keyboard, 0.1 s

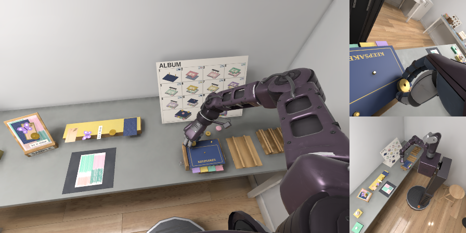R 76 644 333, -1 100 1, -79 0 -61, 28, tips 12 19 104, 20 59 105, 5 59 105, -8 34 55, -18 32 50. Base. Camera 1576, 0 81 59, 100 0 0

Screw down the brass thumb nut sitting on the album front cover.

> d1 s1 q12 x9
